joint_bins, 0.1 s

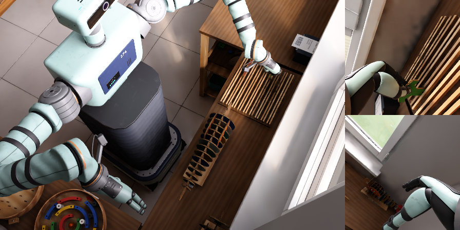R joints 119 100 -76 111 -113 102 -172, 431 -331 1279, 0 0 -100, 100 0 0, 81, tips 13 -10 103, 18 89 104, 3 90 105. L joints 53 79 -77 95 48 -53 76, 509 466 836, -3 30 -95, -99 -10 0, 0, tips 13 -31 105, 14 -46 106, 5 -36 62. Torso joints 270. Base. Camera 649 -350 2091, -28 30 -91, 81 58 -7

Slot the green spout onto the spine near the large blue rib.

128 128 128 128 128 128 128 255 128 128 128 128 128 128 128 128 128 128 128 128 128 129 128 128 0 128 129 127 128 128 128 128 128 128 128 128 128 128
